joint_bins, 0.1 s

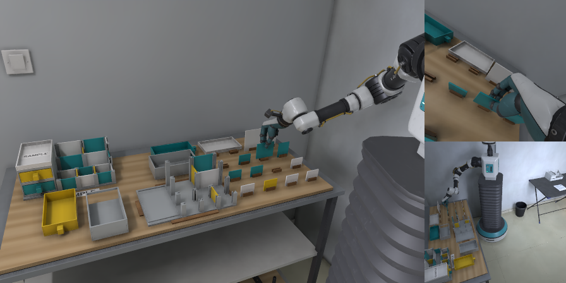R joints -30 57 103 10 -59 100, 323 -549 91, 13 6 -99, 41 -91 0, 0, tips 15 39 124, 24 52 125, 6 53 125, -9 40 59, -21 39 54. Torso joints 438. Base. Camera 535 656 692, 1 -90 -44, -100 -3 3

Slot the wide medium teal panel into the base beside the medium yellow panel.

120 139 135 130 127 141 0 128 128 128 128 128 128 128 128 128 128 128 128 128 129 127 128 128 128 128
